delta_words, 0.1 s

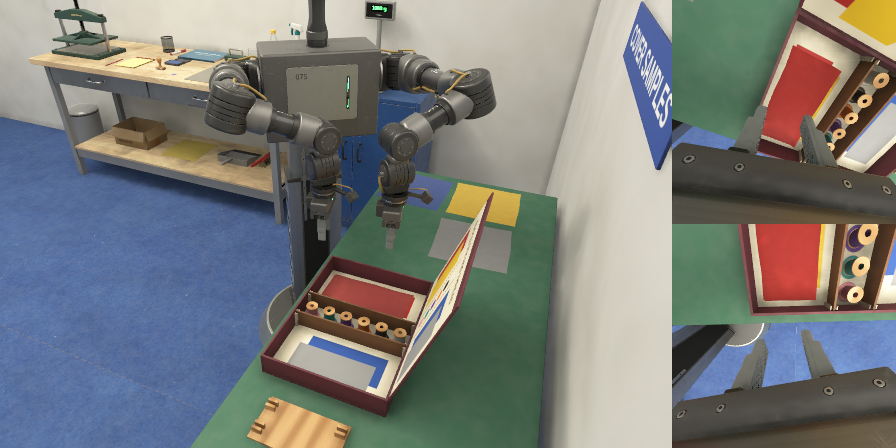R -31 755 1095, 0 100 0, -20 0 -98, 42. L 153 755 1054, 0 100 0, -22 0 -98, 42. Base. Camera 1752, 0 56 83, 100 0 0

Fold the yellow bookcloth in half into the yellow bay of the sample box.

R right 1 tipaway 0 L right 1 tipaway 0 B500500521
